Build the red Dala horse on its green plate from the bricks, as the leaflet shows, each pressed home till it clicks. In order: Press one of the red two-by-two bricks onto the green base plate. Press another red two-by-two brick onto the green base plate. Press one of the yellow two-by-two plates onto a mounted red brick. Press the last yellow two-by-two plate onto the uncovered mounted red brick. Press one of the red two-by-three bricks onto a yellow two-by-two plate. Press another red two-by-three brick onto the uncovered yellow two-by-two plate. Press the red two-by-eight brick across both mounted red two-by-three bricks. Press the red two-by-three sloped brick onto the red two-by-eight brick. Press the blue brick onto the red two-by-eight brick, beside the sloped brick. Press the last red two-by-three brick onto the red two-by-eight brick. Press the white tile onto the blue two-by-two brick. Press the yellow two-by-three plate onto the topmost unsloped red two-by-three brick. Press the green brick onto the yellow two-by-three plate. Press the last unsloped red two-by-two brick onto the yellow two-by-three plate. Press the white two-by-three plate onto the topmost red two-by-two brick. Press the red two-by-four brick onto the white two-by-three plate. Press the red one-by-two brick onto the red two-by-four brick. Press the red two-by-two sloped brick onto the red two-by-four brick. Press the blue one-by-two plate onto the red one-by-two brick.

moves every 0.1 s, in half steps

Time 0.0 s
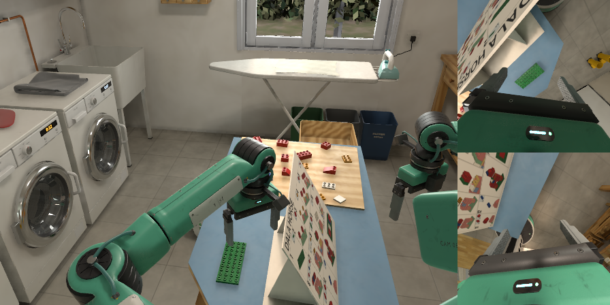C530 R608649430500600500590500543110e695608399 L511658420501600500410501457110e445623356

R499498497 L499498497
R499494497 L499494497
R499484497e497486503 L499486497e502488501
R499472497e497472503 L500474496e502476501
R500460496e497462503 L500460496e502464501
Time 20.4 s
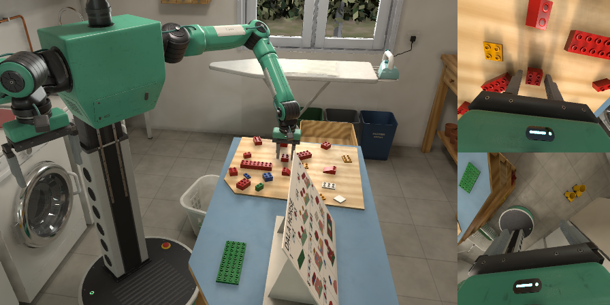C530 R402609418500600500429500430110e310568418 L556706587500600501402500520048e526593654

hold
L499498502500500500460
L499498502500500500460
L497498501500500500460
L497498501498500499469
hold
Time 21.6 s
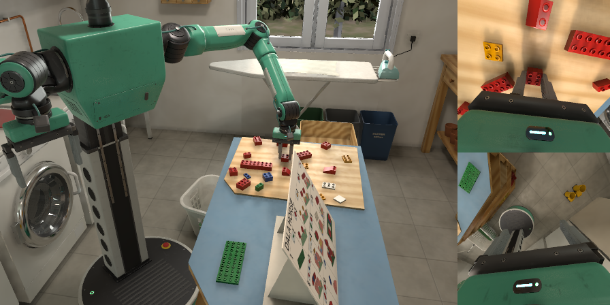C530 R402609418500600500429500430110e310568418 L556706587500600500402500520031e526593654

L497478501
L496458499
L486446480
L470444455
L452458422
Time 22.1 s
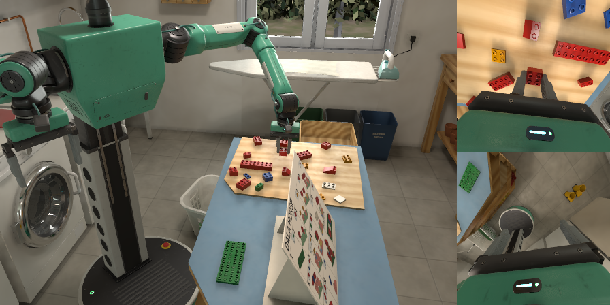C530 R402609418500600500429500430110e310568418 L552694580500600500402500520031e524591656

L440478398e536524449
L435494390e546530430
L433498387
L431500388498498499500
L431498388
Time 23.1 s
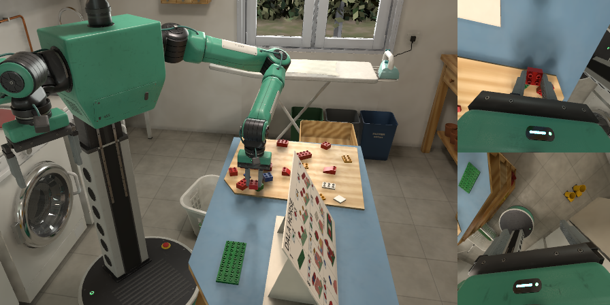C530 R402609417500600500429500430110e310568418 L517694519500600501402500519031e542611608

L453500380498498499500
L459498378
L463498377
L466498376
L466498376
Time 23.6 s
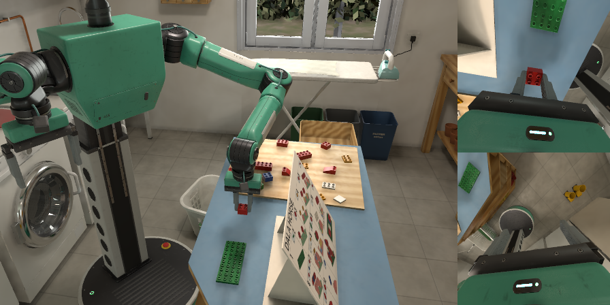C530 R402609417500600500429500430110e310568418 L507694488500600500402500518031e539618574

L464500375498498499500
L466502376
L467508377
L472512381
L477516395
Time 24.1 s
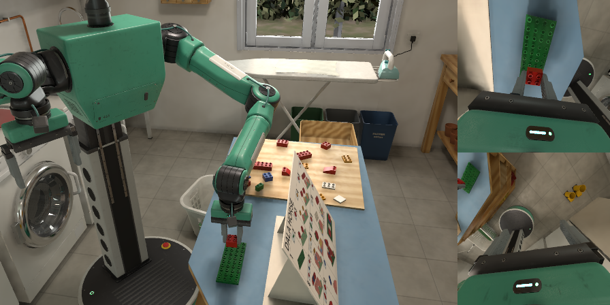C530 R402609417500600500429500430110e310568418 L498696451500600501402499518031e525622542

L484516417
L491512445
L497508469
L500504487
hold
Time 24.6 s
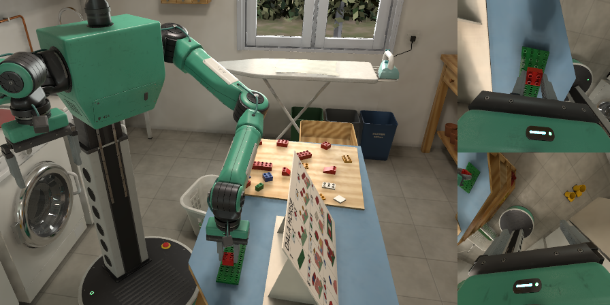C530 R402609417500600500429500430110e310568418 L495699440500600500402500518031e515623530

hold
hold
hold
hold
L502498505
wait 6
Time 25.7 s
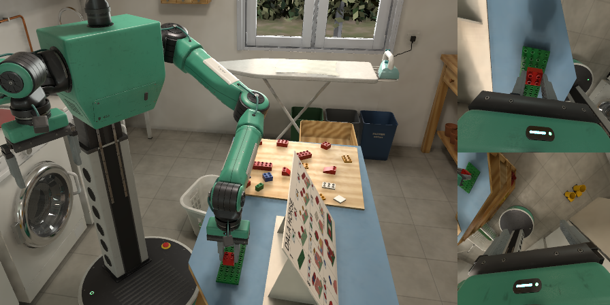C530 R402609417500600500429500430110e310568418 L496699440500600500402500518031e515623530

L500502494
L499508485502502501500
L498516482
L499520485
L499520491
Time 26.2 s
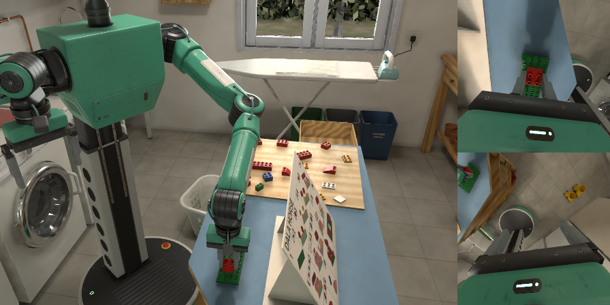C530 R402609417500600500429500430110e310568418 L496702436500600501402499518031e510624526

L499514497500500500500
hold
hold
hold
hold
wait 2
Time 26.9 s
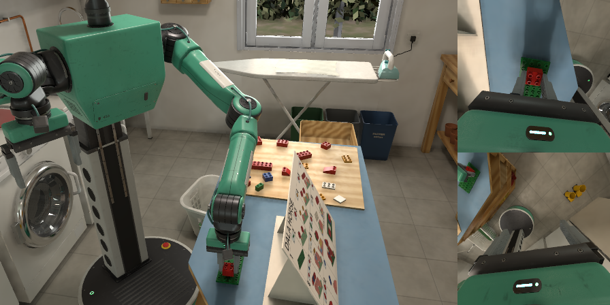C530 R402609417500600500429500430110e310568418 L495704435500600501402499518031e508625525

L500498504500502500500
L502500505
hold
L500500504
L499502502
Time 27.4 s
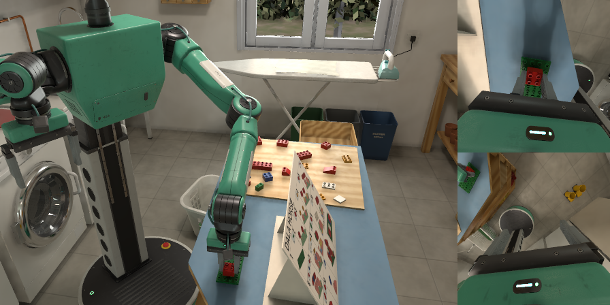C530 R402609417500600500429500430110e310568418 L496705436500600501402499519031e509625525

L499504502
L499506504
L499510504
L499516504
L499520504
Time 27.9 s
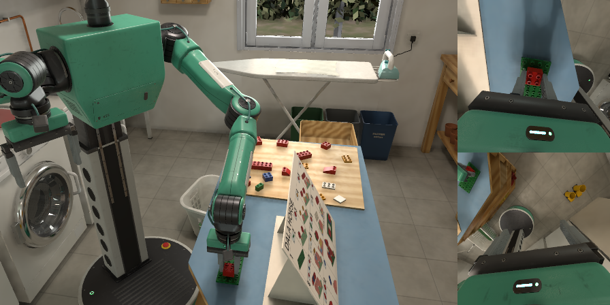C530 R402609418500600500429500430110e310568418 L496705436500600501402499519031e508625524

hold
hold
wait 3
L499510504
L499502504
L499498504
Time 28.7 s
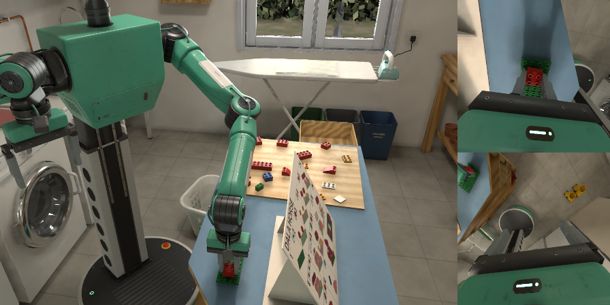C530 R402609417500600500429500430110e310568418 L496705436500600501402499519031e508625524

L499492504500500500500
hold
hold
hold
hold
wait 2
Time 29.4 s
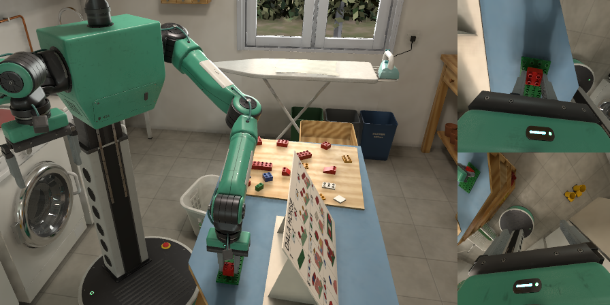C530 R402609417500600500429500430110e310568418 L496704436500600501402499519031e508625525

hold
hold
L499500502498498499500
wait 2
L500502504
L499504504
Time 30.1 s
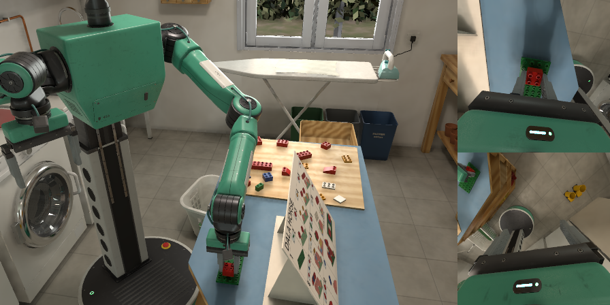C530 R402609417500600500429500430110e310568418 L496705436500600501402500519031e508625525

L499506502
L499508502
L501512503
L501516503
hold
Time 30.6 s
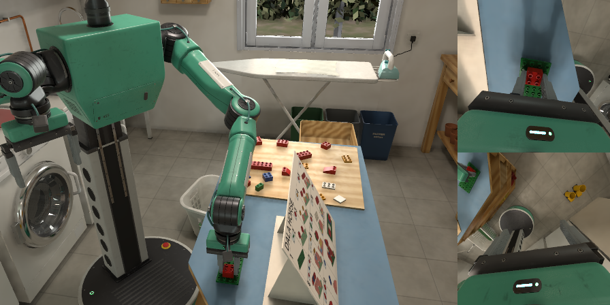C530 R402609418500600500429500430110e310568418 L496706435500600501402500519031e508625524

hold
L500506504
L500500504
hold
L499498504500500500518
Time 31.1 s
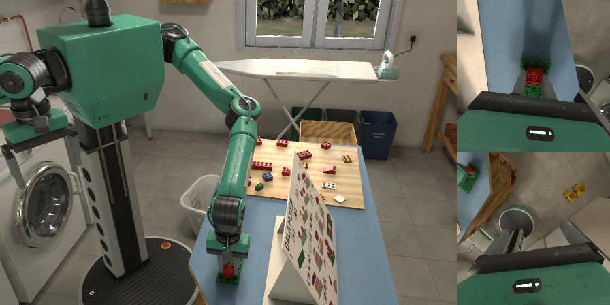C530 R402609417500600500429500430110e310568418 L496706435500600501402500519031e508625525

hold
hold
L501498503
L501494503
L500478504
L502464511
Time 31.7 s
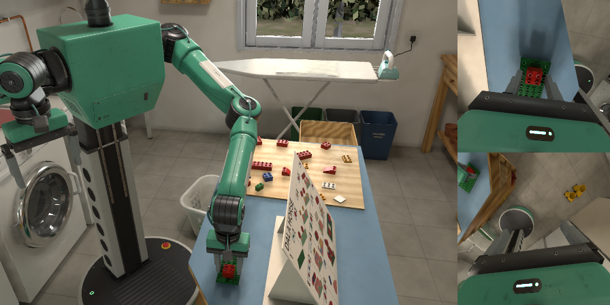C530 R402609417500600500429500430110e310568418 L496705436500600501402500519049e509625525

L507462537
L510468570500498500500
L513480601500494500500
L511490619500492500500
L507494629499490502500
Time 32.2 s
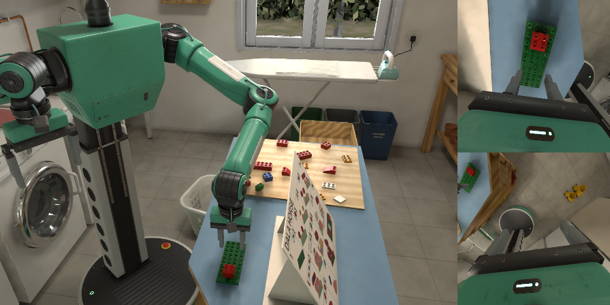C530 R402609417500600500429500430110e310568418 L498698455501600500401501515049e525622542

L504492630499490502500
L503492629502488501500
L501494629502488501500
L501494629502486501500
L500494630502486501500
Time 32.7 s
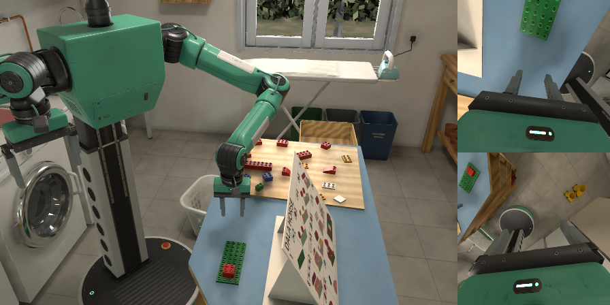C530 R402609417500600500429500430110e310568418 L499696489500600500400500504049e537622572

L500492630502486501500e523484609
L503492629500486500500e517480613
L503492629500486500500e508478614
L501494629502486501500
L501492629502488501500
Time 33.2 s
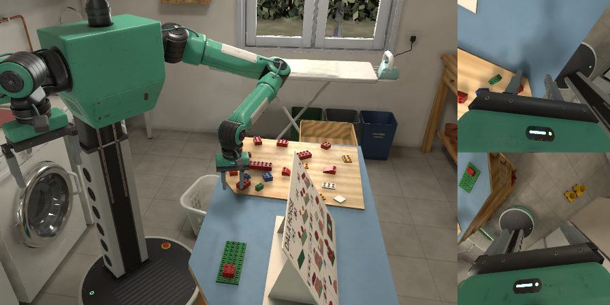C530 R402609417500600500429500430110e310568418 L500694523500600500400500491049e541616603

L501492629502490501500
L501494627500490500500
L501496622500492500500
L499504604
L499512583502498501500
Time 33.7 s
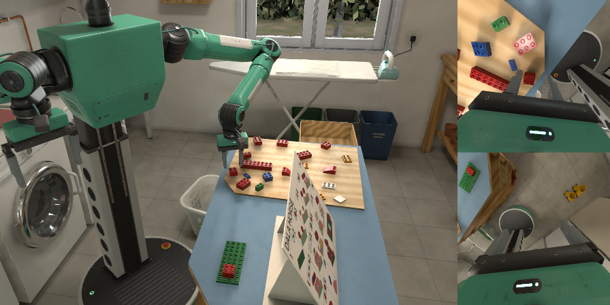C530 R402609418500600500429500430110e310568418 L500693555500600500401500484049e535606635

L500520551
L500522523
L499514508
hold
hold
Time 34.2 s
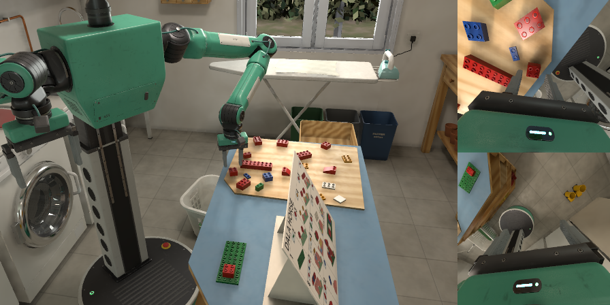C530 R402609417500600500429500430110e310568418 L500697562500600500401500483049e532605641

hold
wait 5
L500500500
hold
hold
hold
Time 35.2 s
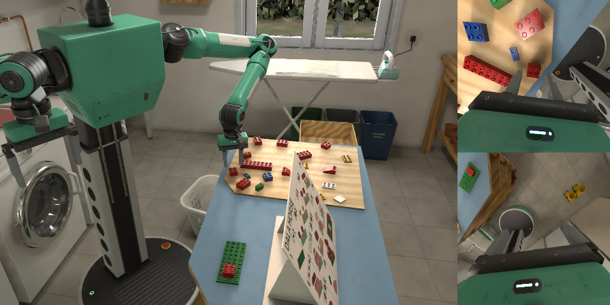C530 R402609417500600500429500430110e310568418 L501697562500600500401500483049e532605641

L499510502
L499520504497500501500
L499528504
L499528504
L499524504
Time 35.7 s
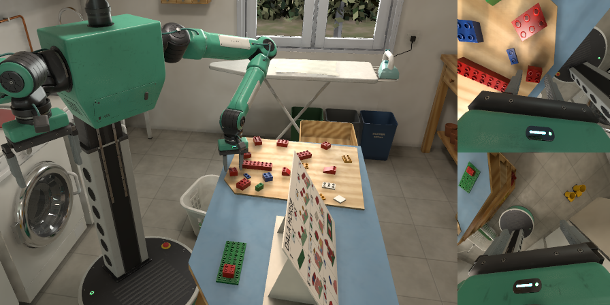C530 R402609417500600500429500430110e310568418 L501703562500600499401499483049e532607640

L497518501e505506487
L497512501
L500506500
L499502502
hold
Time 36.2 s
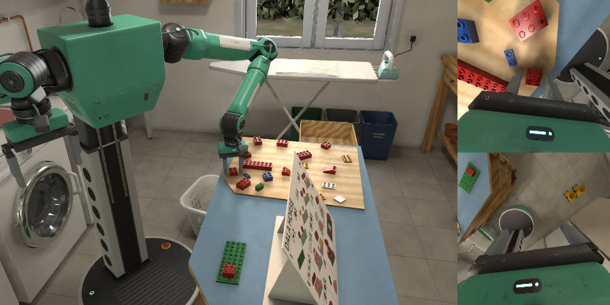C530 R402609417500600500429500430110e310568418 L501706562500600499401499483049e533608638

L499498502500500500460
L499498502500500500460
L499500502500500500461
hold
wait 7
L497482501
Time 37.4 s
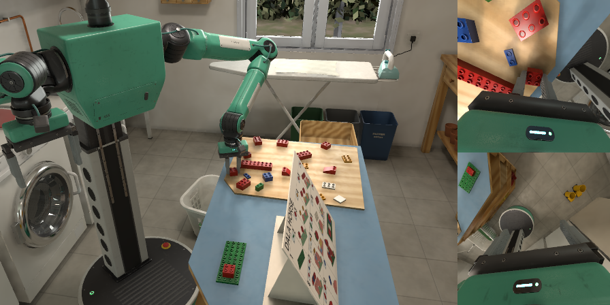C530 R402609417500600500429500430110e310568418 L501706562499600500401499483031e533608638

L499462497
L500446478
L500444455500502500500
L502458420501506498500
L503478390500510500500
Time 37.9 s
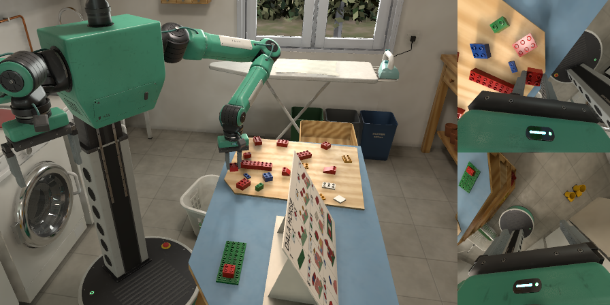C530 R402609418500600500429500430110e310568418 L501694552500600499401500485031e535607633

L503492377500512500500e534536376
L504498375500514500500
L502500377498514499500
L501500379498516499500
L503500379499516497500
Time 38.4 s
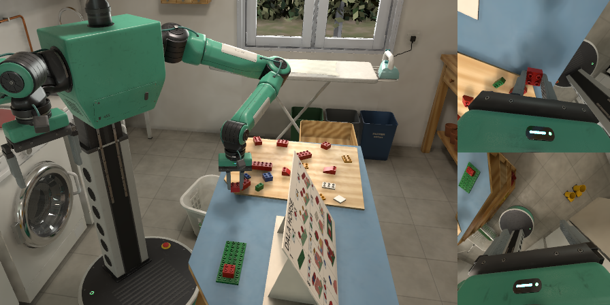C530 R402609417500600500429500430110e310568418 L502694515500600500400500500031e541616600

L503498377499516497500
L503500377498514499500e491508383
L503502377500514500500
L501504379500514500500
L498506382498512499500
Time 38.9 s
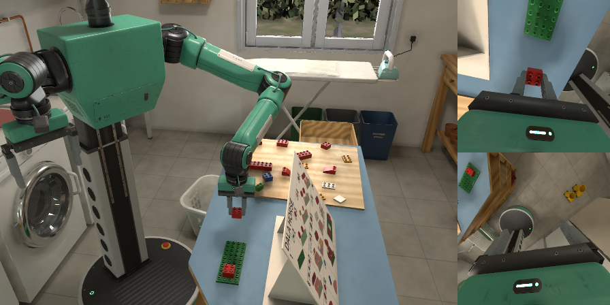C530 R402609417500600500429500430110e310568418 L502695481500600501401500513031e538619569

L493516388496510499500
L489526400498508499500
L490534426
L491534450
L495528474
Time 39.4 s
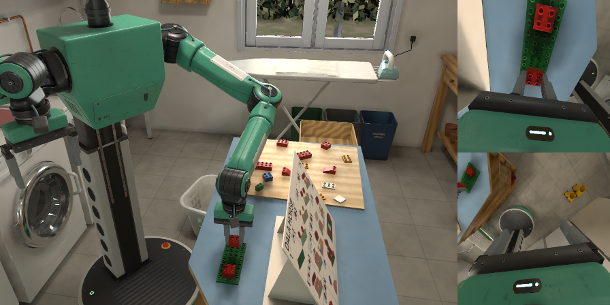C530 R402609417500600500429500430110e310568418 L500702459500600500402500518031e527624547

L499518491
hold
L499500502
hold
hold
hold
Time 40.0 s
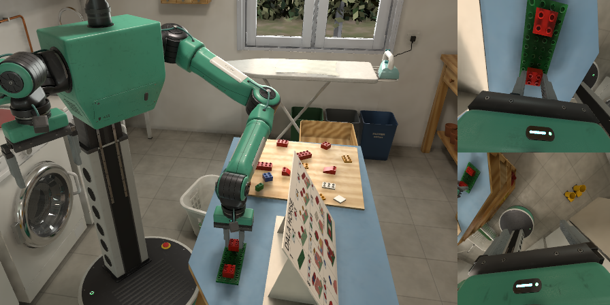C530 R402609417500600500429500430110e310568418 L500704459500600500402500518031e526625546

hold
L500498504
hold
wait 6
L501500503497502501500
L501502503
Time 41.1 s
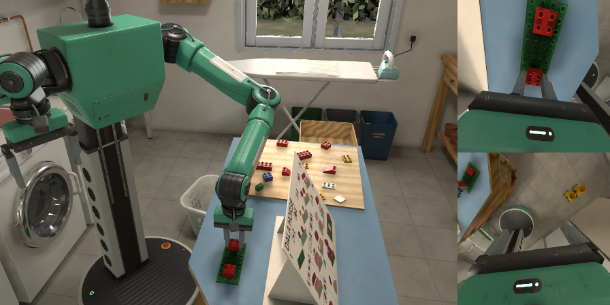C530 R402609417500600500429500430110e310568418 L500704459500600499402500518031e526625546

L501502503
L501502503
L499504504
L499506504
L499508504
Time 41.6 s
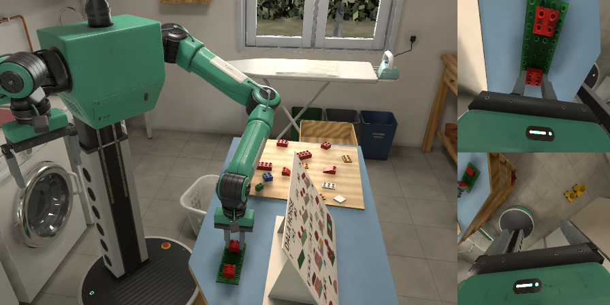C530 R402609417500600500429500430110e310568418 L500705459500600499402500518031e526625546

L499514504
L499516504
L499514504
hold
hold
L499506504
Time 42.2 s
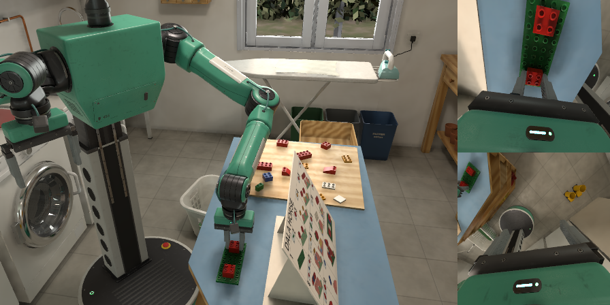C530 R402609417500600500429500430110e310568418 L500706459500600499402500518031e525626546

L499500504
L499498504
L499496504500500500518
hold
hold
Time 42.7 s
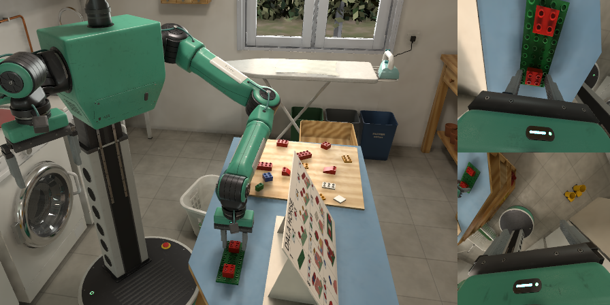C530 R402609417500600500429500430110e310568418 L500706459500600499402500518049e526626546

L501498503
L501496503
L500480504
L500464511
L507462539
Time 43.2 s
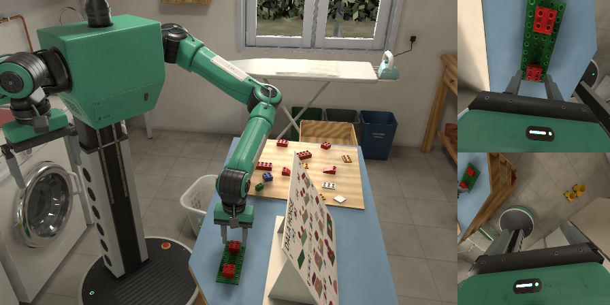C530 R402609417500600500429500430110e310568418 L500701460500600499402500519049e527624547

L516468572
L523482603
L527492621
L529498628
L531496627
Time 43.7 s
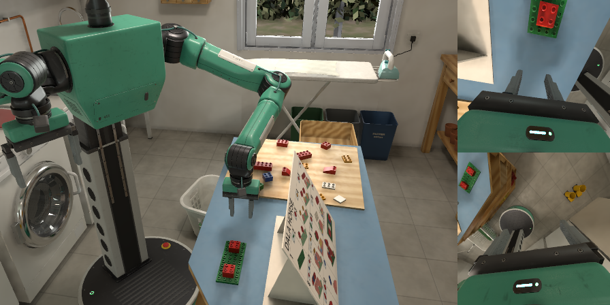C530 R402609417500600500429500430110e310568418 L507698489500600499402500518049e538620572

L531496627
L531496627e518472618
L533496628e509468617
L536496625502500501500e502466618
L547496620
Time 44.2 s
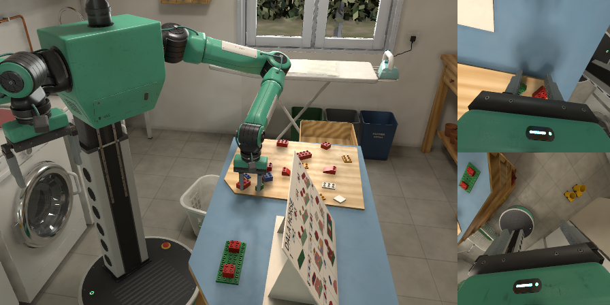C530 R402609417500600500429500430110e310568418 L516697523500600499402500519049e542613605

L559494614
L574492603
L587492593
L596492585
L600490580
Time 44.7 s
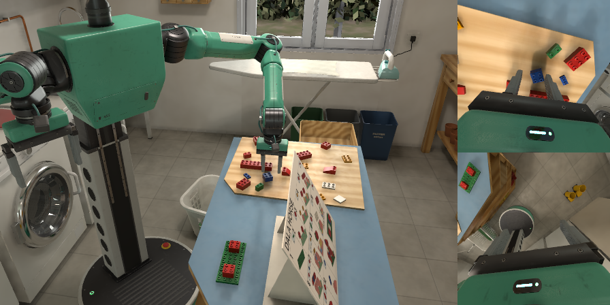C530 R402609418500600500429500430110e310568418 L539695548500600499402500519049e537603632

L601490577
L601490577e483472539
L601492579e486474531
L600494576
L585502564
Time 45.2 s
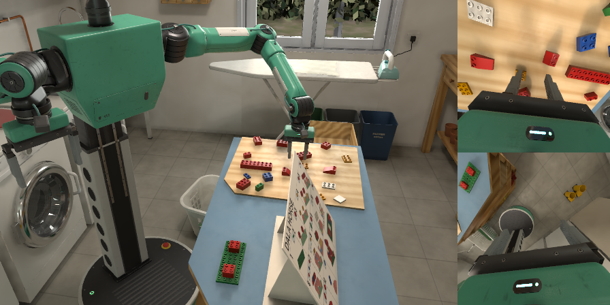C530 R402609418500600500429500430110e310568418 L567693568500600499402500518049e532595644

L565510550503500499500
L539518532
L518520515
L504512506
hold
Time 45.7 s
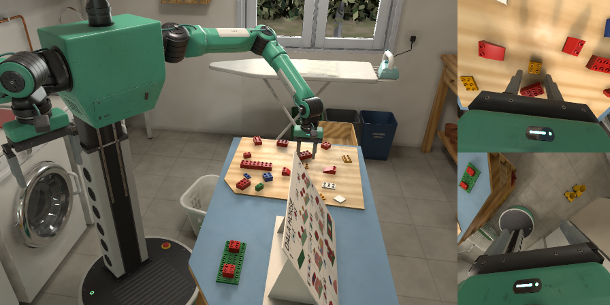C530 R403609417500600500429500430110e310568418 L575698574500600500402500518049e532596644

hold
hold
hold
L499498497
hold
hold
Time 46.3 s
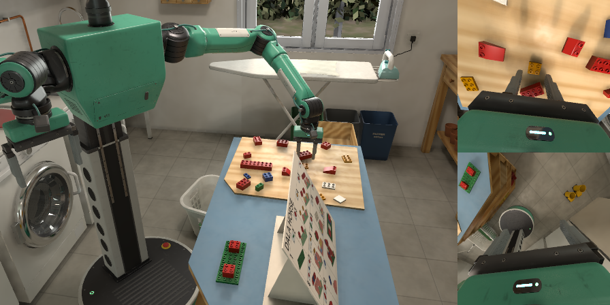C530 R402609418500600500429500430110e310568418 L574698574500600500402500518049e532596644

hold
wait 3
L496510499
L494522498499500502500
L496530499
L497530501
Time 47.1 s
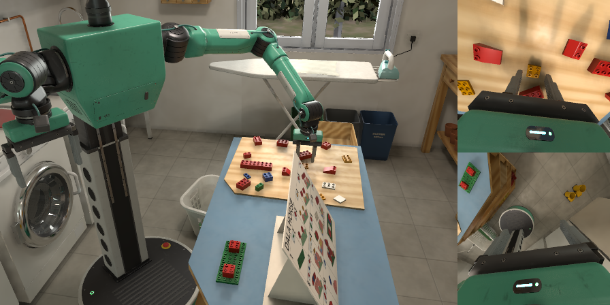C530 R402609418500600500429500430110e310568418 L574702573499600500402499518049e533598642

L497526501
L497520501
L497512501
L499506502
hold
